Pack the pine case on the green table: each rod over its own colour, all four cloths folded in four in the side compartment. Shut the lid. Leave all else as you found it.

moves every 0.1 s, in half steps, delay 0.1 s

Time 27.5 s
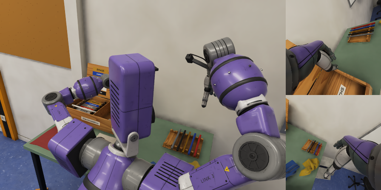C528 R565583410500600500555500584096t515488623i521606624m504606625r487607622e566573326 L492656509514599505408515464018t515470625i521437626m504437626r488437622e398629463

L596504464500534497500e566486537
L595504465500534497500e568484533
L596502464500534497500
L596502464500532497500
L595502465502532499500
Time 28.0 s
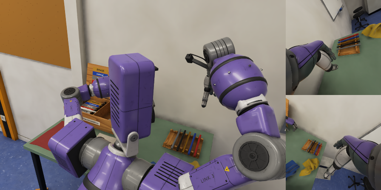C528 R565583410500600500555500584096t515488623i521606624m504606625r487607622e566573326 L519656499516599500401516495018t515470625i521437626m504437626r488437622e417626473

L595504465500534500500
L596508464499534498500e598504519
L595512465500532497500e596504510
L587524471500526497500e592514506
L581538476500522497500e585524501
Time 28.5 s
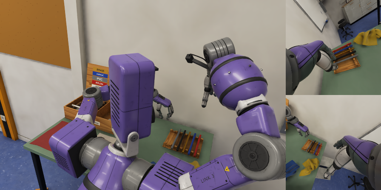C528 R566583410500600500555500584096t515488623i521606624m504606625r487607622e566573326 L544659489516599495405517525018t515470625i521437626m504437626r488437622e442627479

L572548481500518497500e573528495
L565554481500516497500e565530491
L548560487500512497500
L526560494
L510556497500502500500
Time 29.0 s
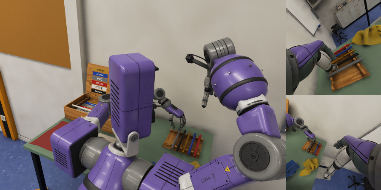C528 R566583410500600500555500584096t515488623i521606624m504606625r487607622e567573326 L561673485517598492410519539018t515470625i521437626m504437626r488437622e462635477

L502556499
L500544500
L500534500
L500518500
hold
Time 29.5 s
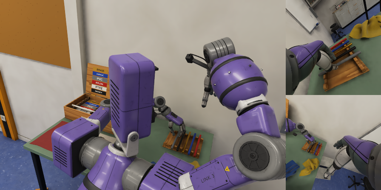C528 R565583410500600500555500584096t515488623i521606624m504606625r487607622e567573326 L562685484517598492410519540018t515470625i521437626m504437626r488437622e464642477

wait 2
L500502500
L500506500
L500508500500500497500
L500510500
L500510500500500500500e501496502
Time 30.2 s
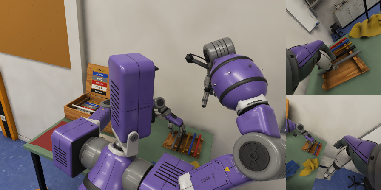C528 R566583410500600500555500584096t515488623i521606624m504606625r487607622e567573326 L562686484518598492410519539018t515470625i521437626m504437626r488437622e463643477

L500510500e500498500
L500508500e500502500
L500510500
L500512500
L500510500
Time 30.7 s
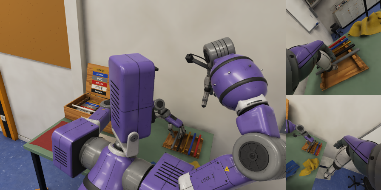C528 R565583410500600500555500584096t515488623i521606624m504606625r487607622e566573326 L562688484518598492410519539018t515470625i521437626m504437626r488437622e463644477

L500508500
hold
hold
hold
Lt500493500i500506500m500506500r500506500
hold
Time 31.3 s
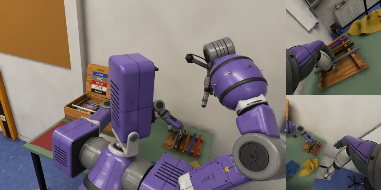C528 R565583410500600500555500584096t515488623i521606624m504606625r487607622e566573326 L562690484518598492410519539018t515470625i521437626m504437626r488437622e464645477

Lt500493500i500506500m500506500r500506500
Lt500498499i500505499r500506500
Lt501491497m500502498r500502499
Lt501485494i500507497m500503497r500503499
Lt502479492i500509496m500504497r500504498
